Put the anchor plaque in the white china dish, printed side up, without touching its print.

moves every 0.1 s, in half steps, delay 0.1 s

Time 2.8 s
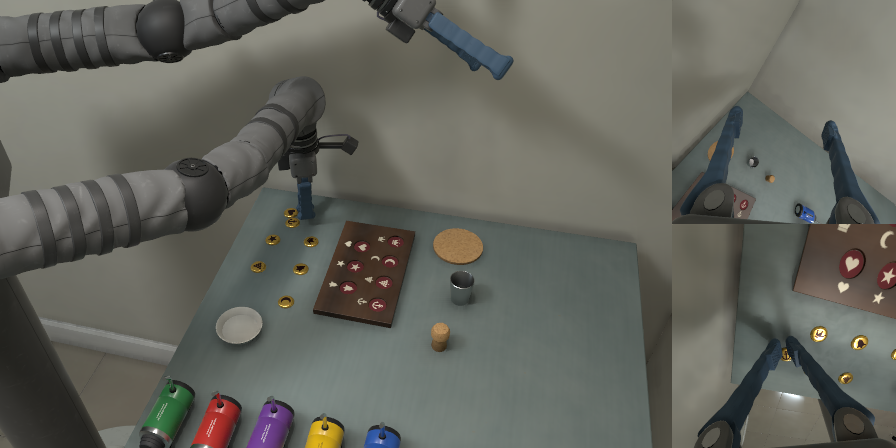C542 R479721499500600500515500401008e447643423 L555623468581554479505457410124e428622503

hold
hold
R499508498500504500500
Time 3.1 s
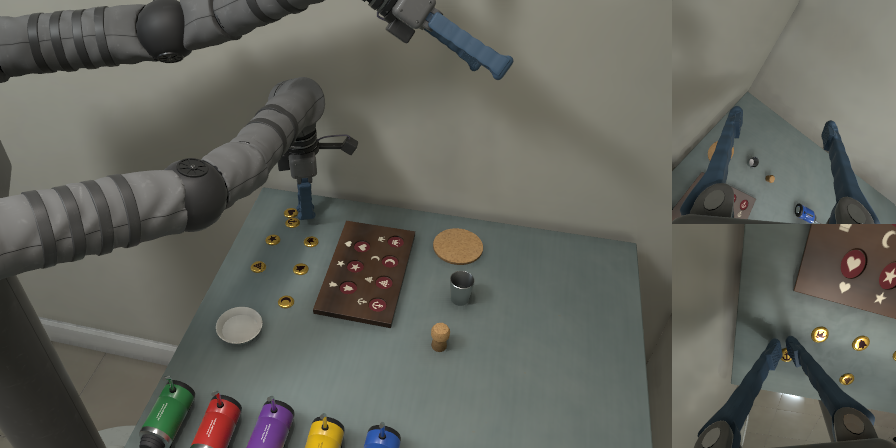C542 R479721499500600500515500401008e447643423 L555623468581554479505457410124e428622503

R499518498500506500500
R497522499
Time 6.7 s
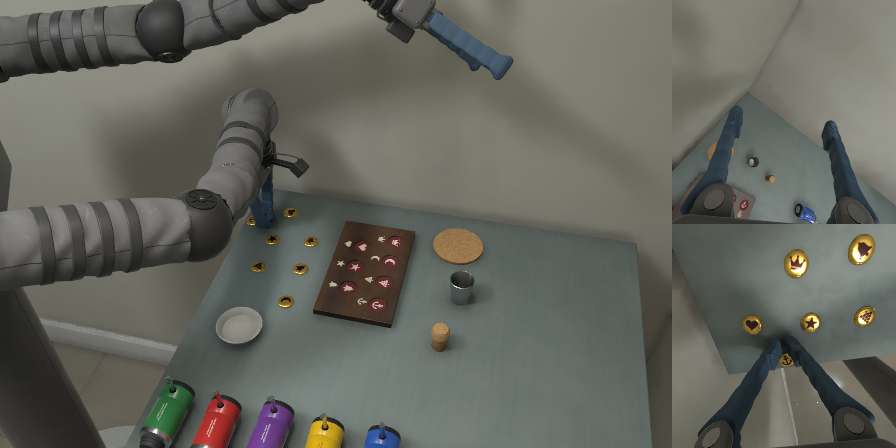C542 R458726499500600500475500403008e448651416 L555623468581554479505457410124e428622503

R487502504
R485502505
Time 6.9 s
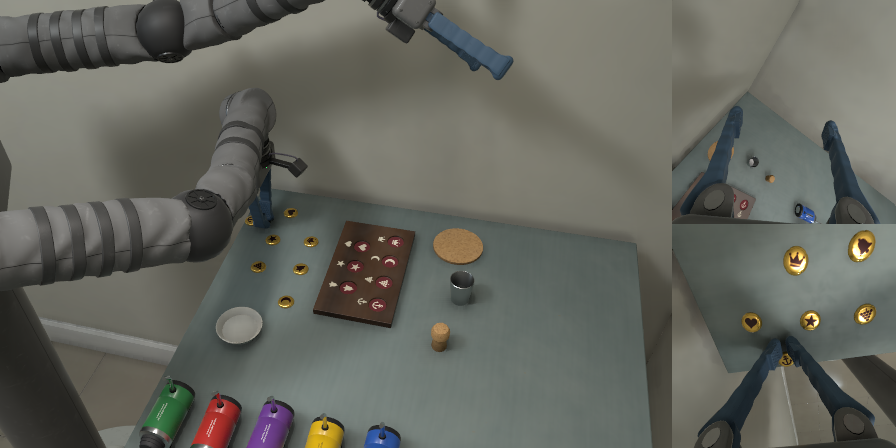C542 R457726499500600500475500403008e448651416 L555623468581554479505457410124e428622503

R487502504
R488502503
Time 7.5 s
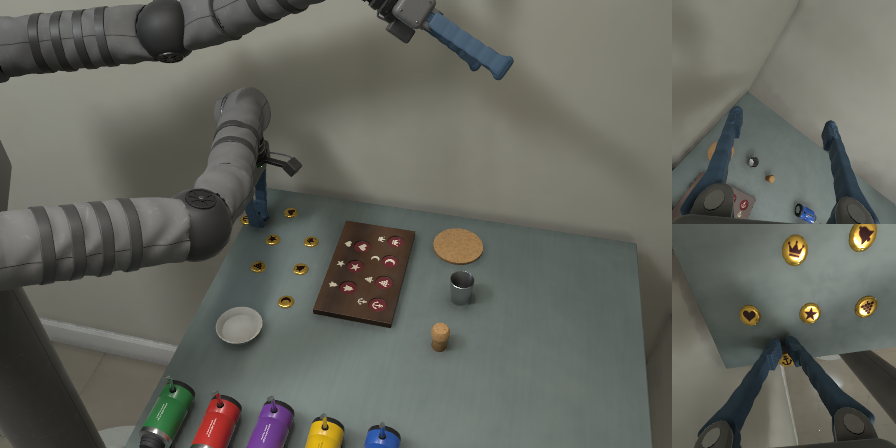C542 R454726500500600500475500403008e448651417 L555623468581554479505457410124e428622503

R502482499501500502500
R492478502503500510500
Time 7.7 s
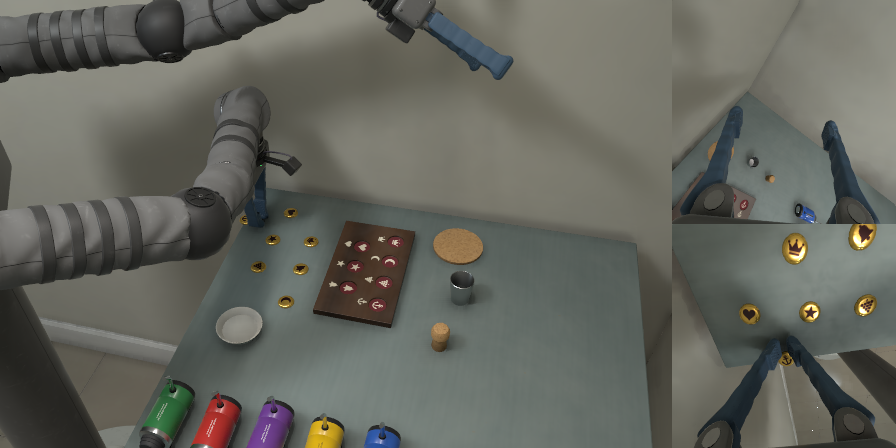C542 R454725500500600500475500403019e448651417 L555623468581554479505457410124e428622503

R478480506506500522500
R465484510509502531500
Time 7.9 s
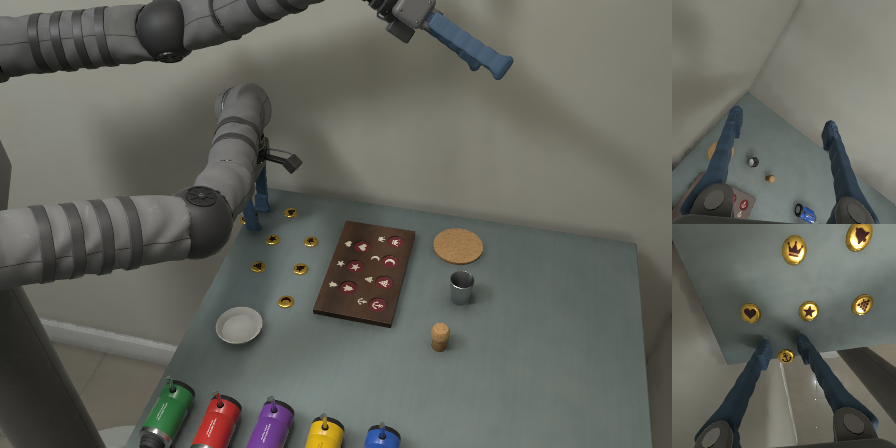C542 R454724500498600501475500403040e448650417 L555623468581554479505457410124e428622503

R457488512510502539500e496526491
R452492512512502543500e492534493
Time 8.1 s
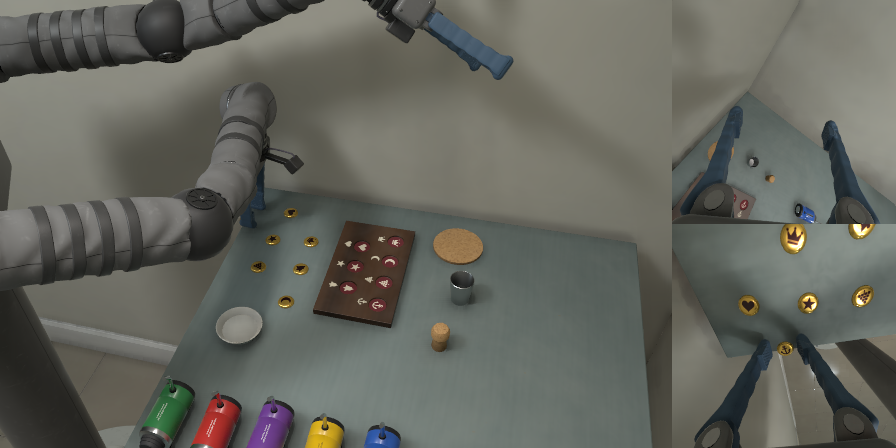C542 R450722501486599504474500403040e448651416 L555623468581554479505457410124e428622503

R451500513512500543500
R454510511512500543500
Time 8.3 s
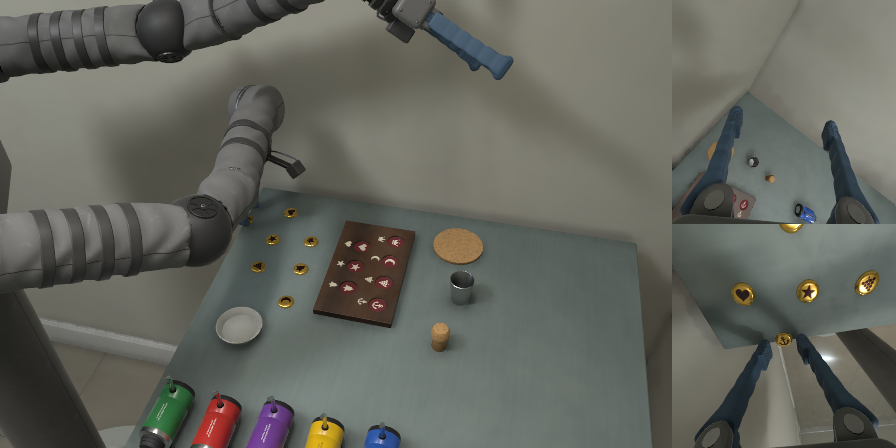C542 R447722501477597506474500403040e448653416 L555623468581554479505457410124e428622503

R461520510512500543500
R477528507511500537500
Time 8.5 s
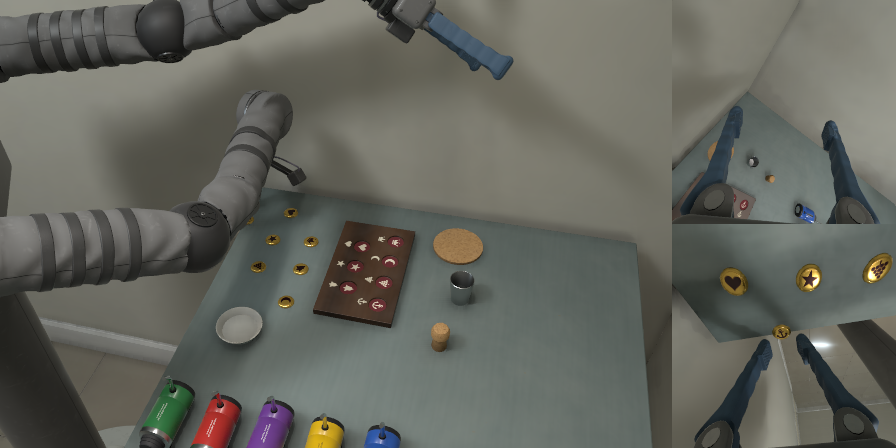C542 R443723502466594509474500403040e447655415 L555623468581554479505457410124e428622503

R490530503510500529500
R500524500506500517500
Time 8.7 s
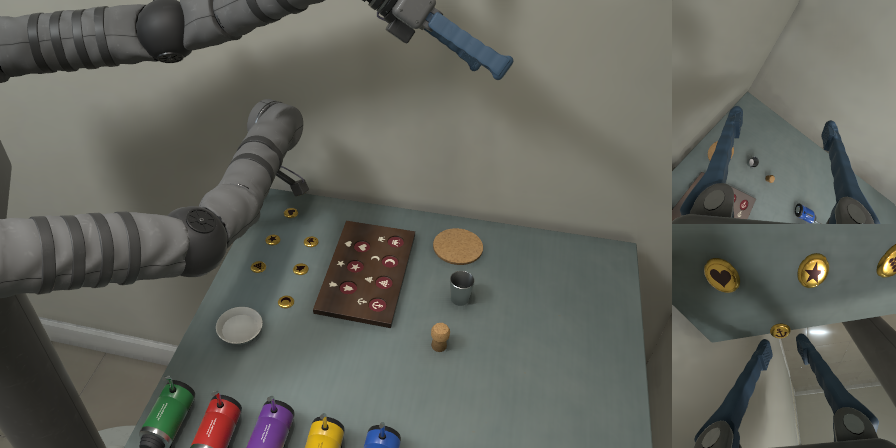C542 R442725503457589511474500403040e445658416 L555623468581554479505457410124e428622503

R504518500
R504510500
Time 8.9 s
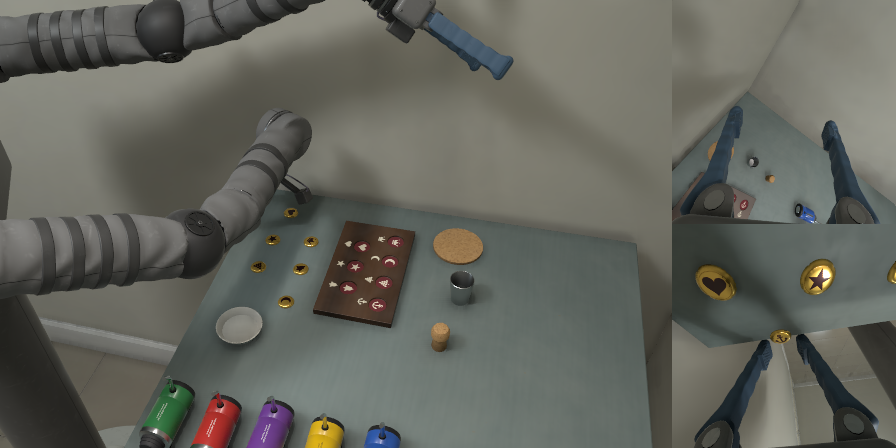C542 R442727503452587513474500403040e444660417 L555623468581554479505457410124e428622503

hold
hold
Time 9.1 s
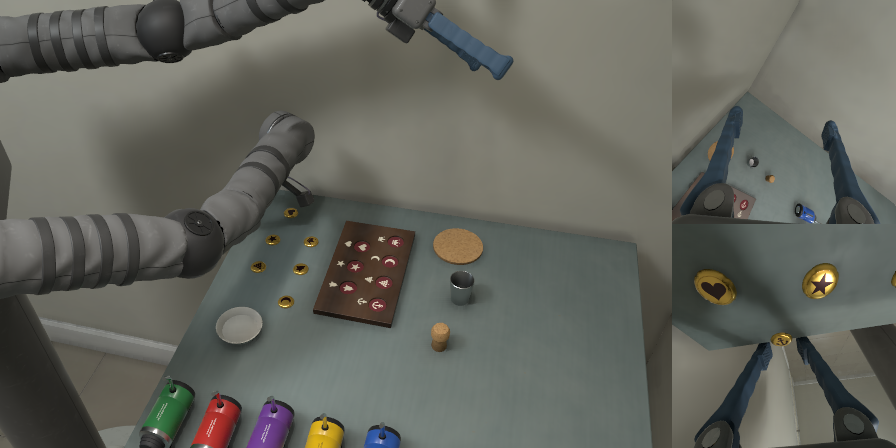C542 R442728503452587513474500403040e444660417 L555623468581554479505457410124e428622503

hold
R500500500500500500478
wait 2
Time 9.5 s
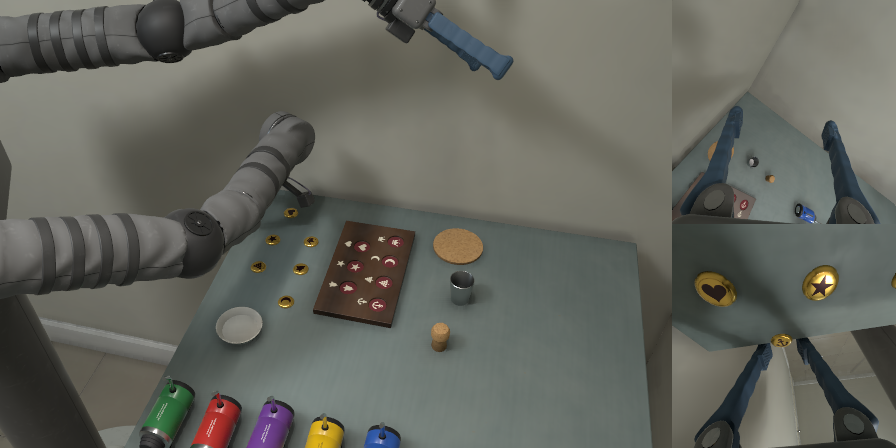C542 R442728503452587513474500403040e444660417 L555623468581554479505457410124e428622503

hold
hold
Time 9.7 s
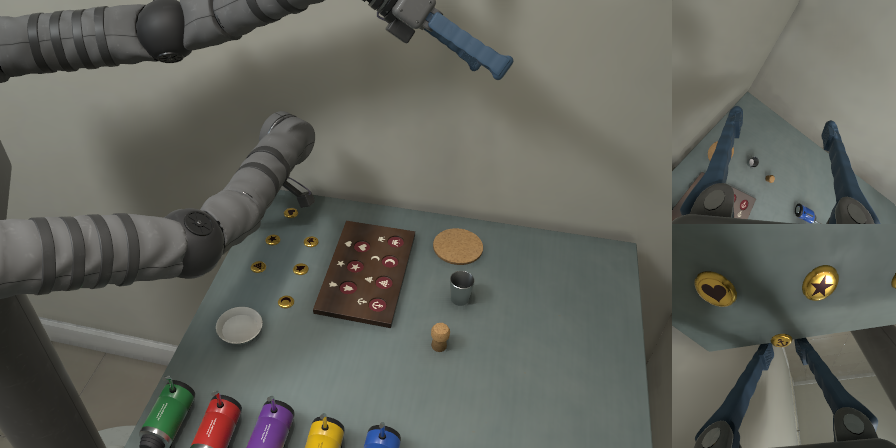C542 R442728503452587513474500403024e444660417 L555623468581554479505457410124e428622503

hold
R500498500
R500488500
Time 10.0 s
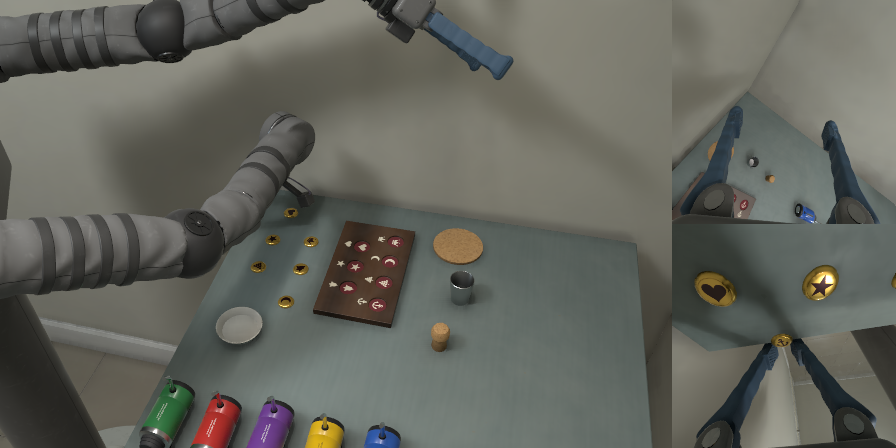C542 R442728503452587513474500403020e444660417 L555623468581554479505457410124e428622503

R499474498
R502458490
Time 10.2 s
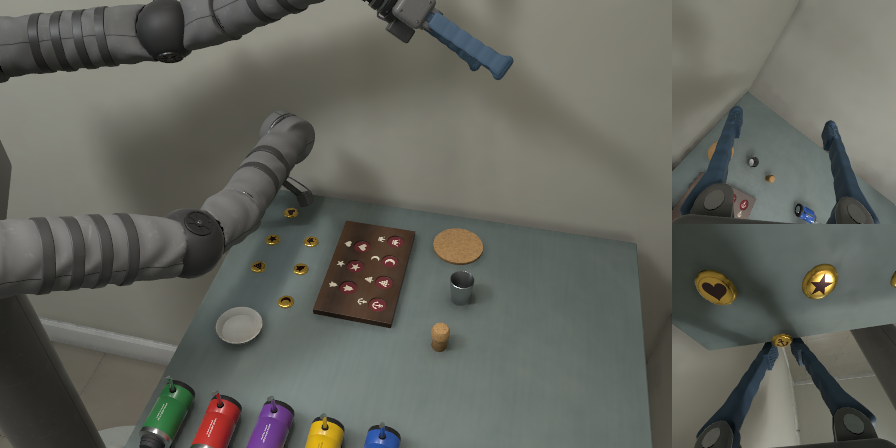C542 R442727503452587513474500403020e444660417 L555623468581554479505457410124e428622503

R506450475
R512452443501500502500
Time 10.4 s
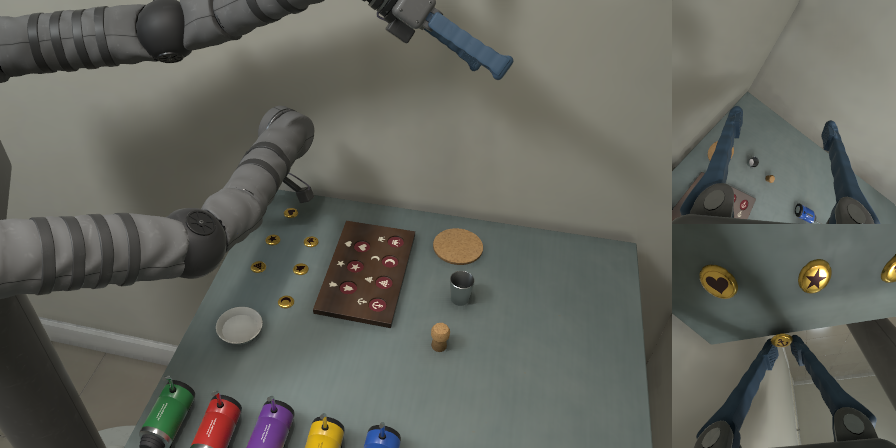C542 R442724502452587513474500403020e445659416 L555623468581554479505457410124e428622503

R518460409500500504500
R521472383502500513500e537514380
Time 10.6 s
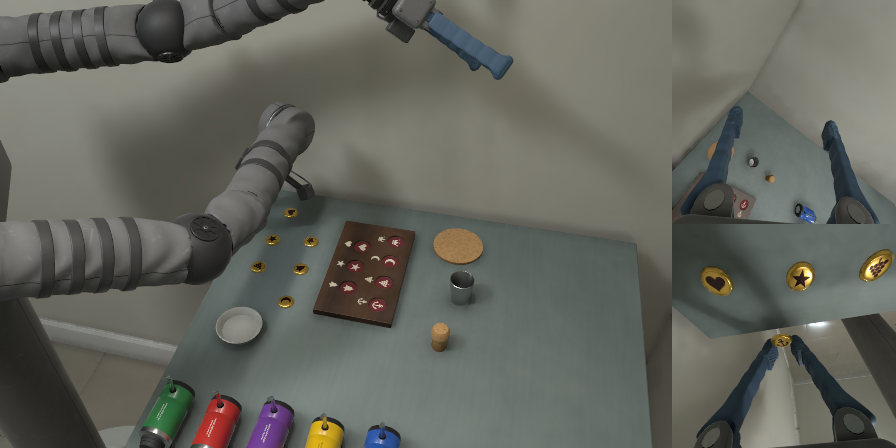C542 R443720498452587513474501403020e447658412 L555623468581554479505457410124e428622503

R518480369504500522500e528522371
R515488363507500528500e518526369
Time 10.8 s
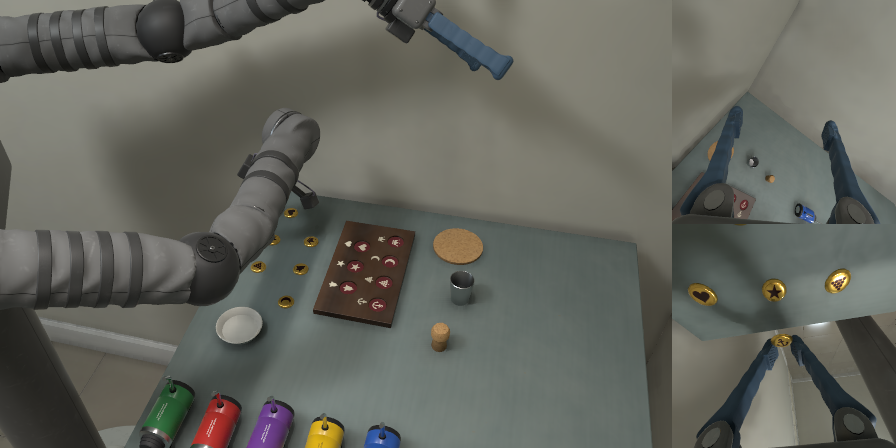C542 R445717489450585514474501403020e451658403 L555623468581554479505457410124e428622503

R512490361509500531500e511522372
R509494360507500532500e504518376
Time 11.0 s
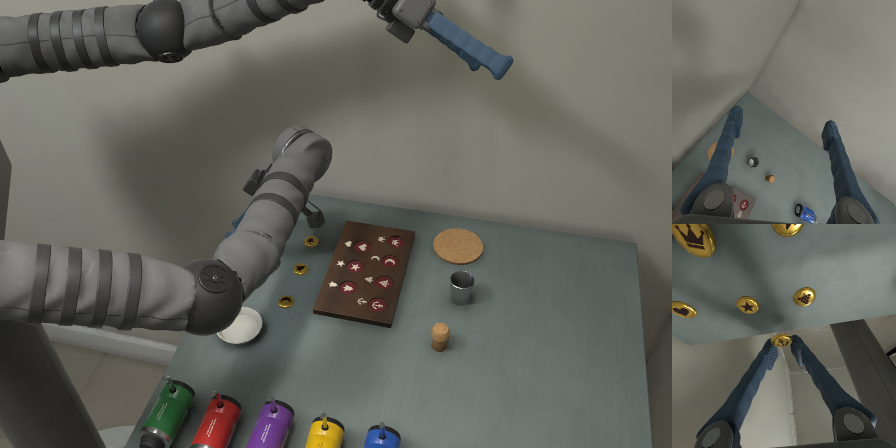C542 R446717478444581516474501404020e453660392 L555623468581554479505457410124e428622503

R507494361507498532500e498514383
R506498361507498532500
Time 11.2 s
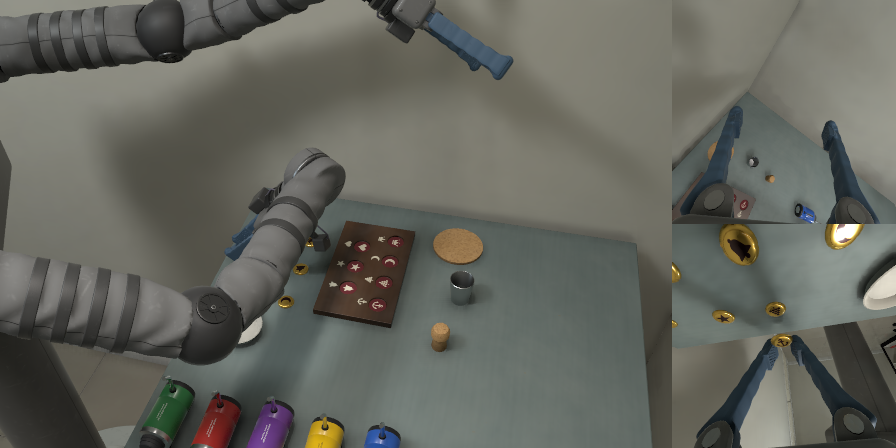C542 R447716467437576518473500404020e454662382 L555623468581554479505457410124e428622503

R504498362509498531500
R501500370509500531500
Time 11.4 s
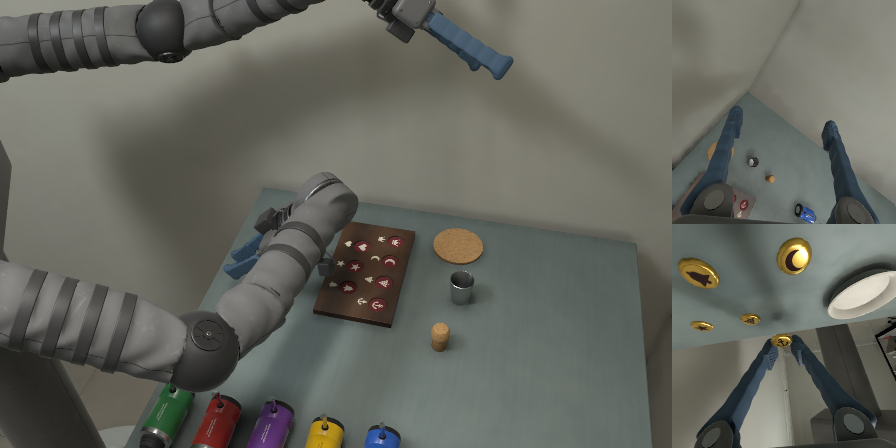C542 R448716456431570519474500403020e453663373 L555623468581554479505457410124e428622503

R500502382507500528500
R498504401504500522500
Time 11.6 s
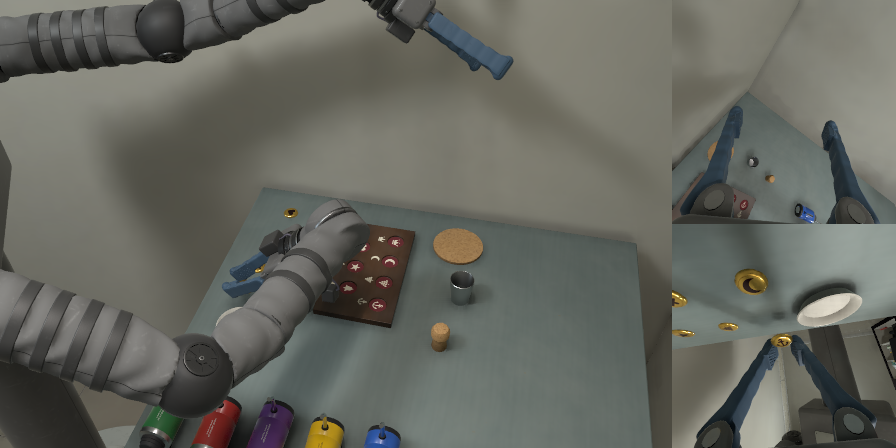C542 R448716446426564521474501404020e452663364 L555623468581554479505457410124e428622503

R500506418503498516500
R501508439503498510500
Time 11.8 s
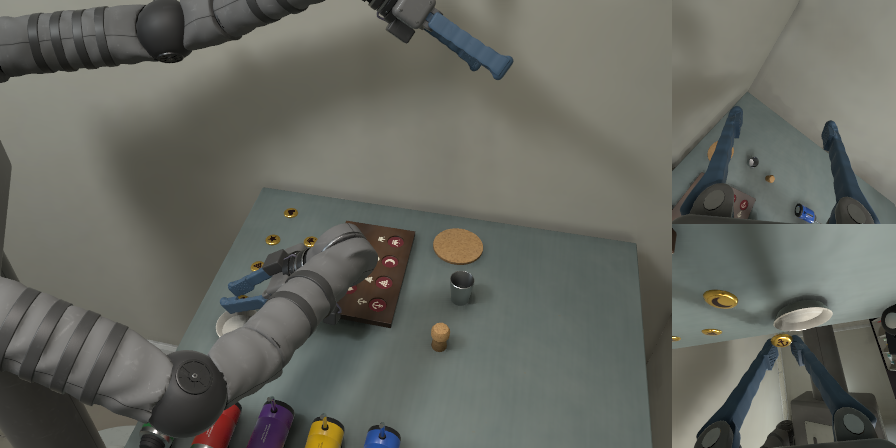C542 R448716438422559522473500404020e451663358 L555623468581554479505457410124e428622503

R501508457
hold
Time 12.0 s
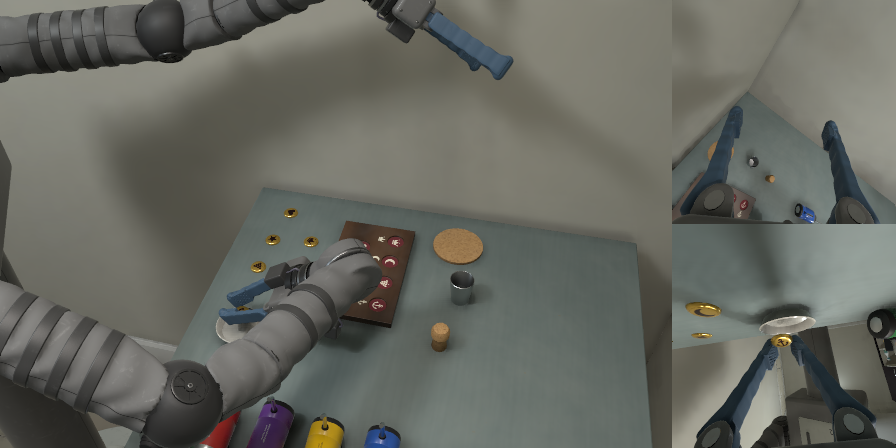C542 R448717433420556522474501403020e451663355 L555623468581554479505457410124e428622503

hold
R500502496498500501500
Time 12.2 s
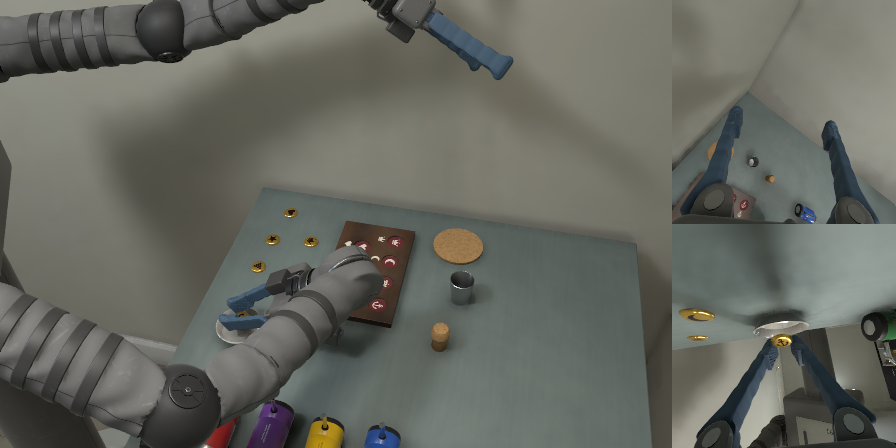C542 R448717432420556522474501403020e450663353 L555623468581554479505457410124e428622503

hold
hold
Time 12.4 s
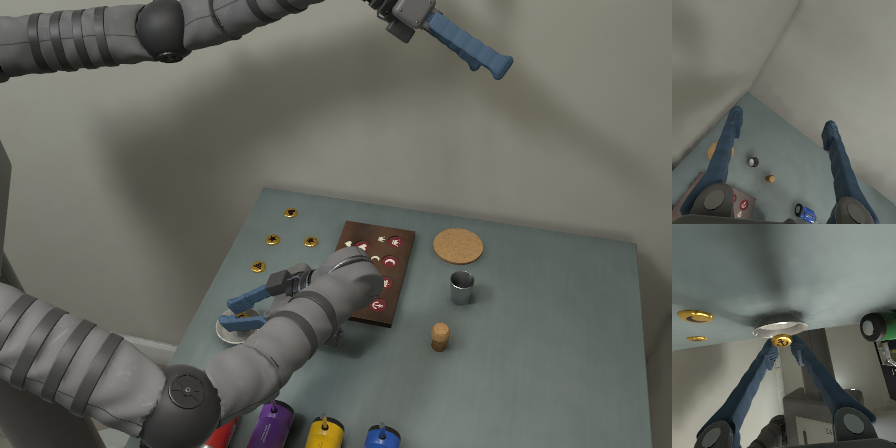C542 R448717431420556522474500403020e450663353 L555623468581554479505457410124e428622503

hold
R500506500
R500512500
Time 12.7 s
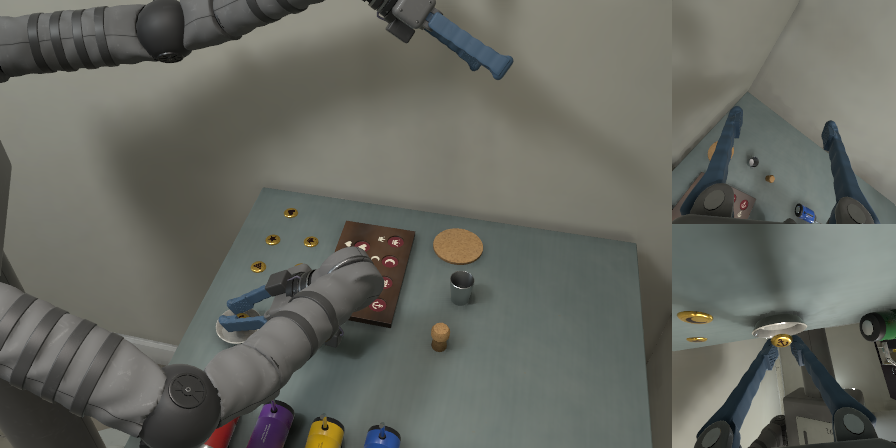C542 R448717431420556521474500403020e450663353 L555623468581554479505457410124e428622503

R498518501
R498522501
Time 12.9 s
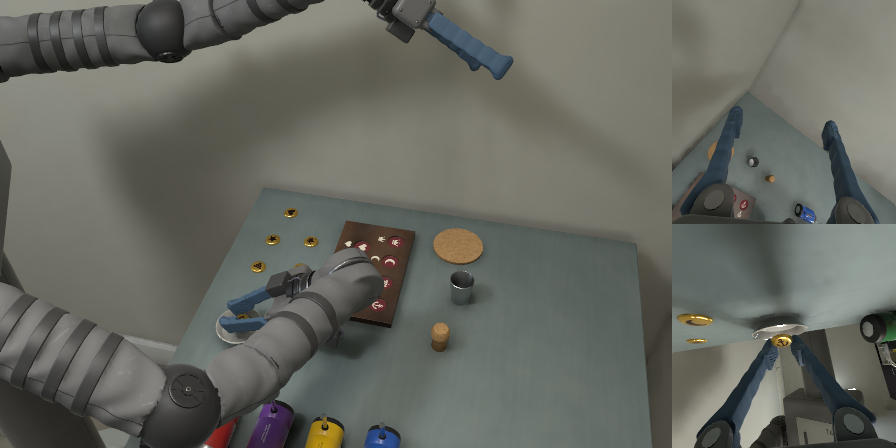C542 R448718431420556521474500403020e450663353 L555623468581554479505457410124e428622503

R498520501
R501516502
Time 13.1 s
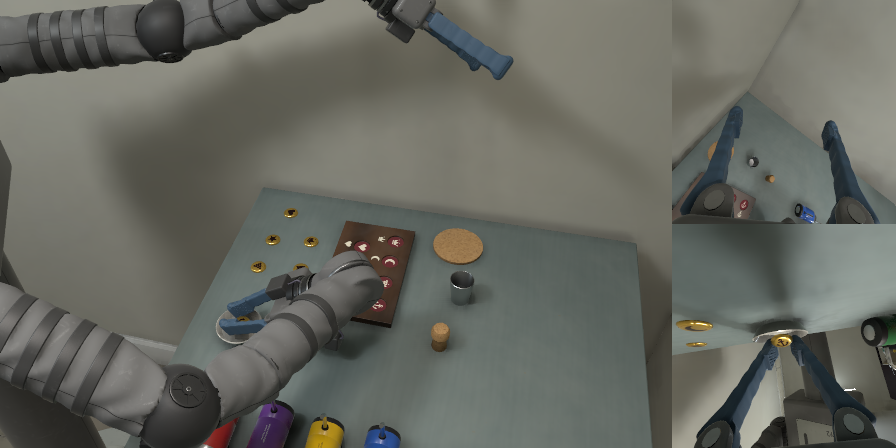C542 R448720431420556521474500403020e450664354 L555623468581554479505457410124e428622503

R501512502
R501508502500500500510
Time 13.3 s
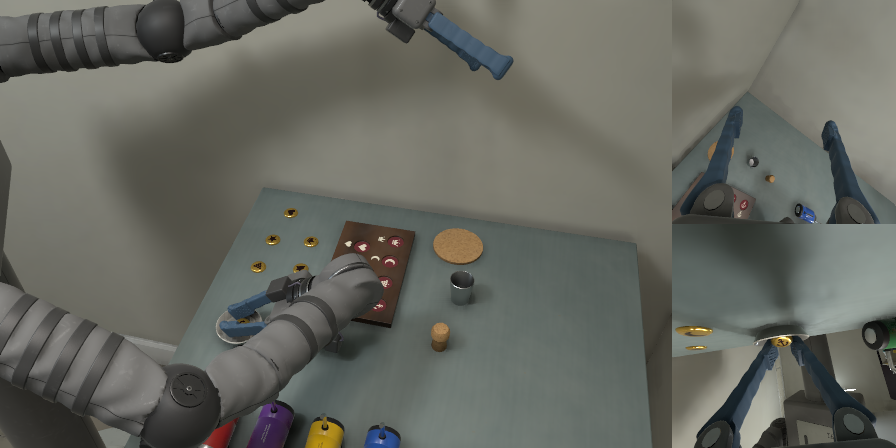C542 R448721431420556521474500403020e450664354 L555623468581554479505457410124e428622503

R500504500
hold
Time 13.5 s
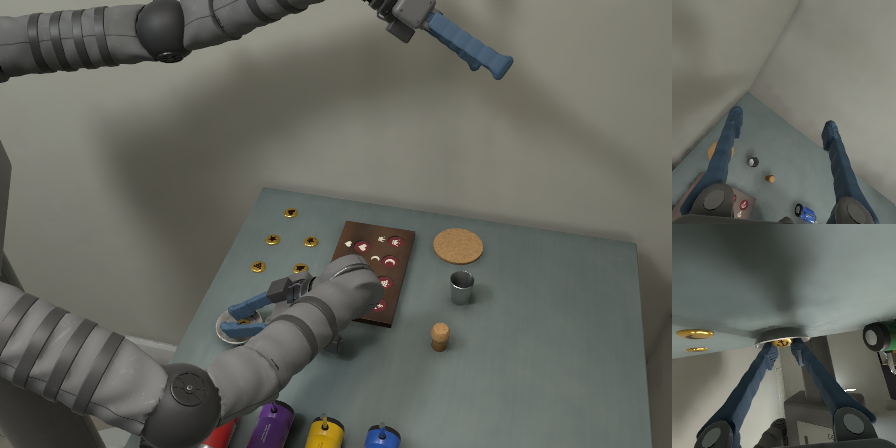C542 R448722431420556521474500403020e450664354 L555623468581554479505457410124e428622503

hold
hold
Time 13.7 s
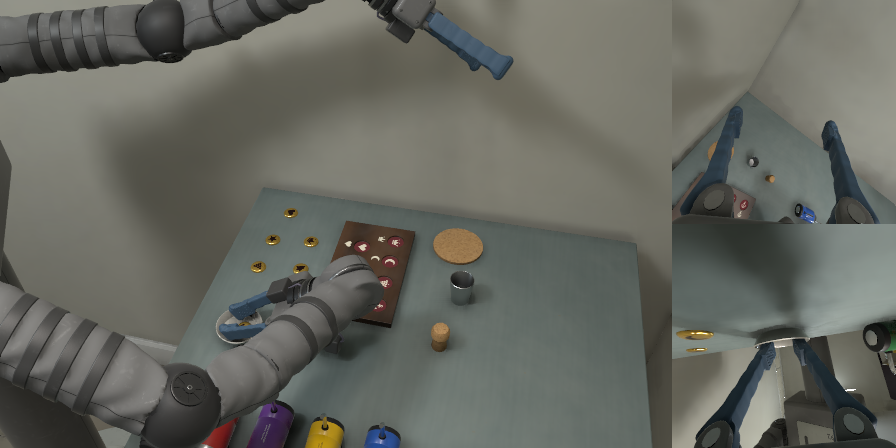C542 R448722431420556521474500403030e450664354 L555623468581554479505457410124e428622503

hold
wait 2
R500486500
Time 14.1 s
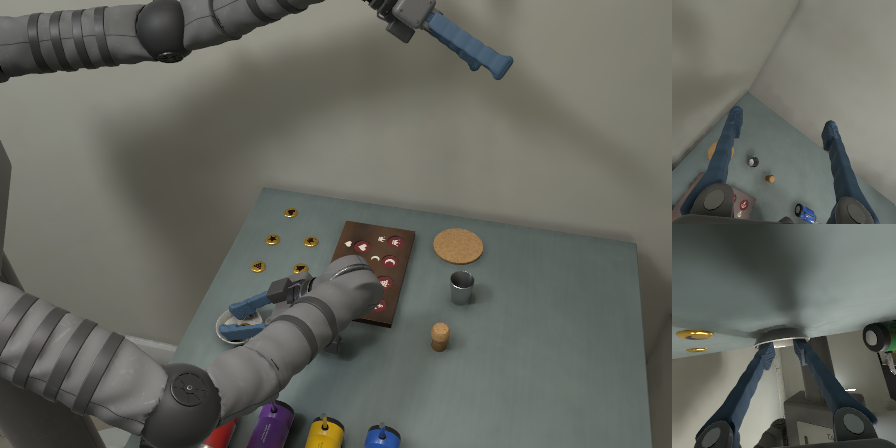C542 R448722431420556521474500403030e450664354 L555623468581554479505457410124e428622503

R500470500
R500444500
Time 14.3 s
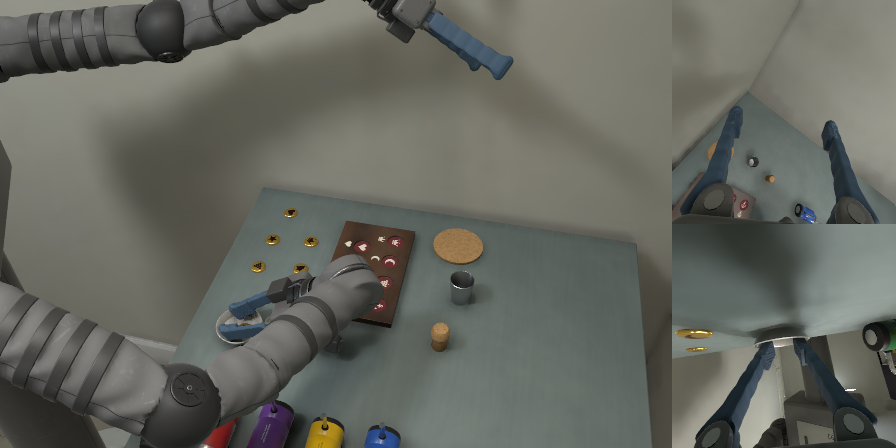C542 R448721431420556521474500403030e450664354 L555623468581554479505457410124e428622503

R500424500500500500540
R500406500500500500540e507470479
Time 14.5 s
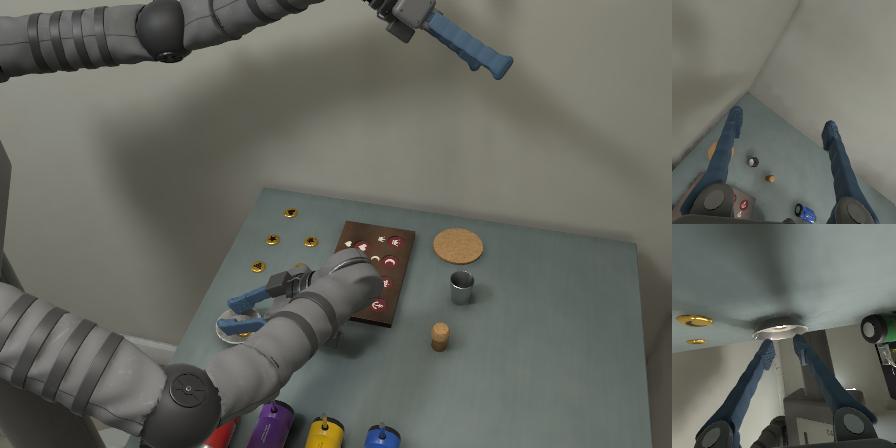C542 R448717431420556521474500403030e450663353 L555623468581554479505457410124e428622503

R500398500500500500540e508468480
R500402500500500500540
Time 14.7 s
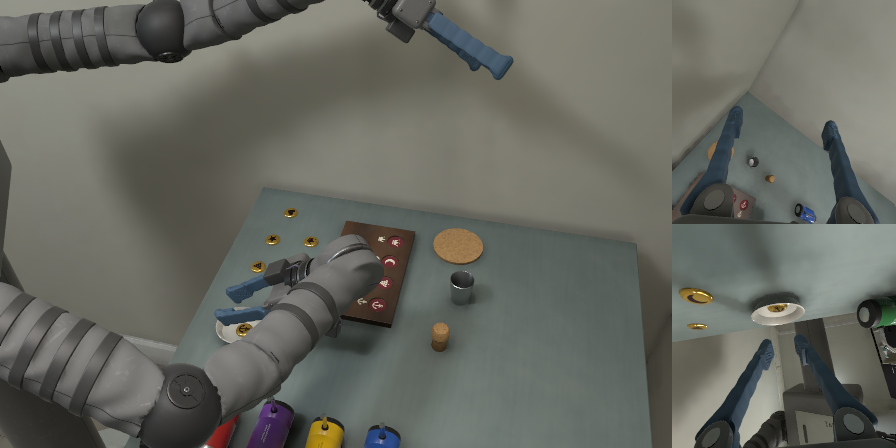C542 R448710431420556522474500403044e451660351 L555623468581554479505457410124e428622503

R500414500501500502540
R499436498501500502540
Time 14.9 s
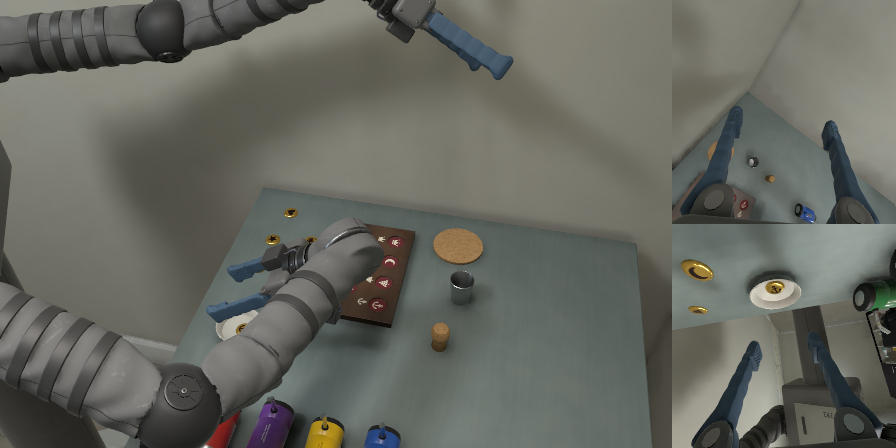C542 R448702431420557522474500404079e452658350 L555623468581554479505457410124e428622503

R500456500501500502534
R500476500
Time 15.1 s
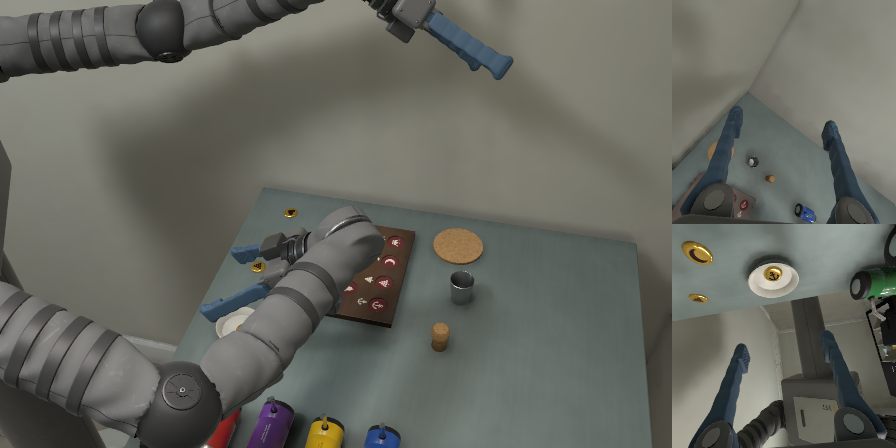C542 R448697431420556522474500404119e452656349 L555623468581554479505457410124e428622503

hold
hold
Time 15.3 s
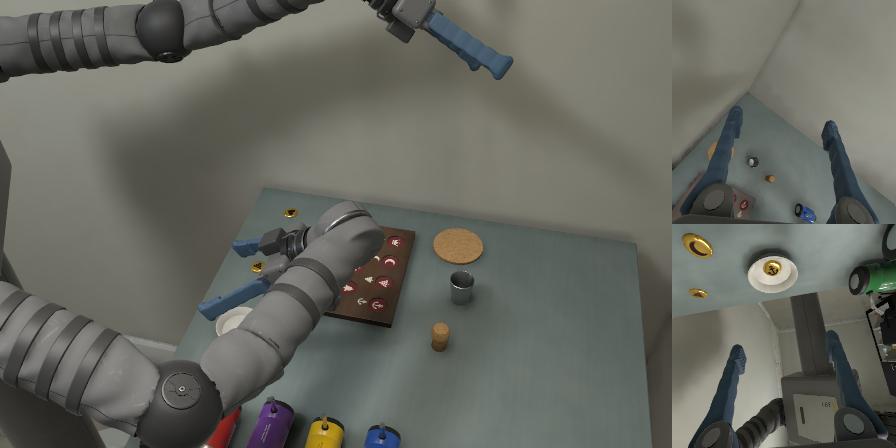C542 R448695431420556522474500404124e453655349 L555623468581554479505457410124e428622503

hold
hold
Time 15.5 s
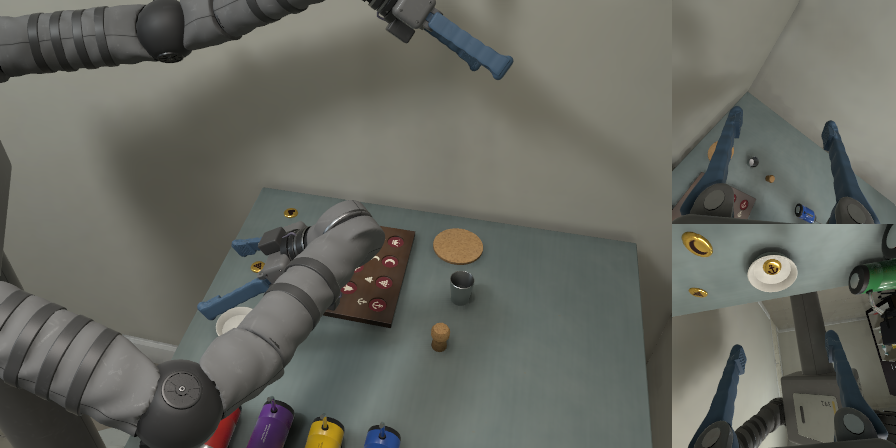C542 R448695431420556522474500404124e453655349 L555623468581554479505457410124e428622503

hold
hold
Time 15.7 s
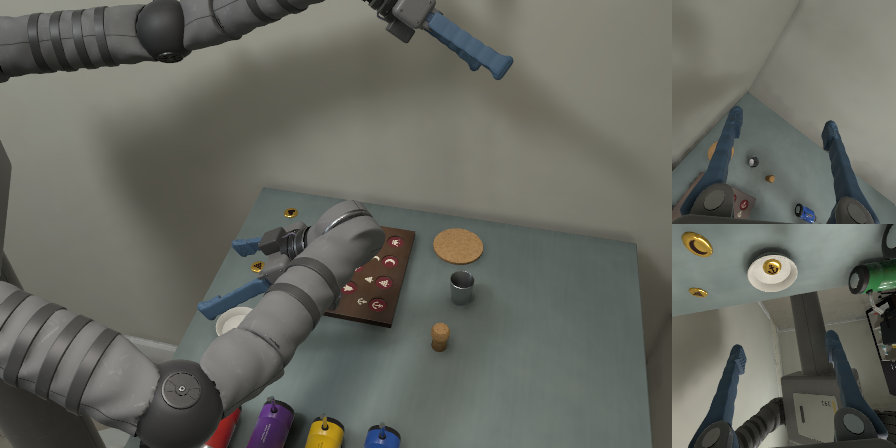C542 R448695431420556522474500404124e453655349 L555623468581554479505457410124e428622503

hold
hold
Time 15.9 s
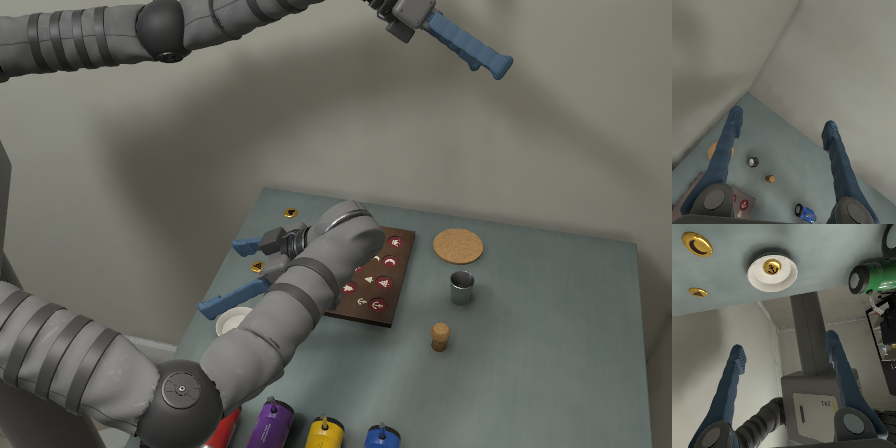C542 R448695431420556522474500404124e453655349 L555623468581554479505457410124e428622503

hold
hold
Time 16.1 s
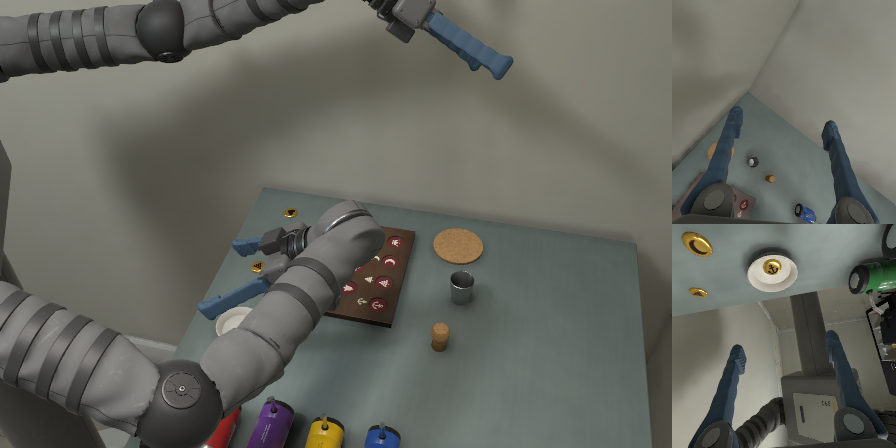C542 R448695431420556522474500404124e453655349 L555623468581554479505457410124e428622503

done
